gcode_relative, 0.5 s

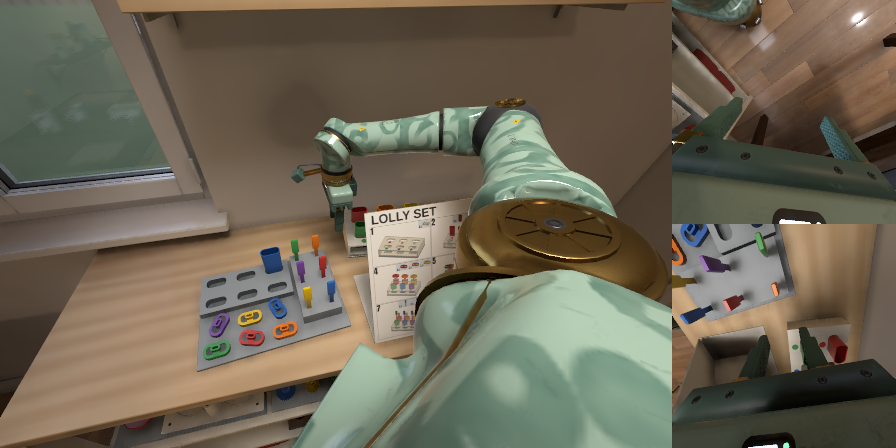R 398 -480 962, 0 0 -100, 76 -65 0, 42. L 323 430 799, 0 0 -100, 0 100 0, 110. Base. Head -54 43. Camera 102 -68 1416, 43 -60 -68, -81 -58 0

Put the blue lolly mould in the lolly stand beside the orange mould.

T1 G91 G1 X71.8 Y93.0 Z-10.6 A0.0 B-0.1 C3.0 S41.9
